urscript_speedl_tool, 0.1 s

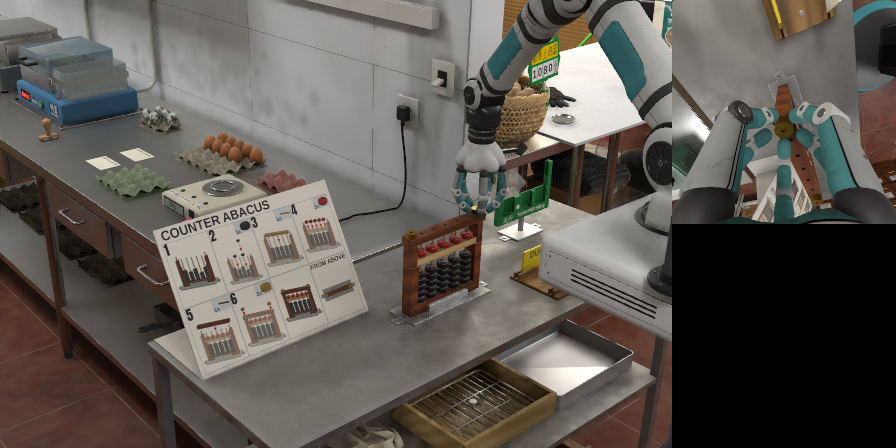R 307 778 1820, 0 100 0, -57 0 -82, 32, tips 0 -24 146, 23 -8 146, 14 20 147, -14 19 147, -23 -7 146. Base. Camera 987, 0 41 91, 100 0 0

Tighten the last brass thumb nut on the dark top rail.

speedl(in_tool([-0.001, -0.006, 0.018, 0.00, 0.00, -0.17]), a=5)
rq_move(219)
set_thumb([0.000, 0.030, 0.000])
set_index([-0.040, 0.010, 0.000])
set_middle([-0.010, -0.010, 0.000])
set_ring([0.020, -0.030, 0.000])
set_little([0.030, 0.020, 0.000])
set_base([0.000, 0.000, 0.00])
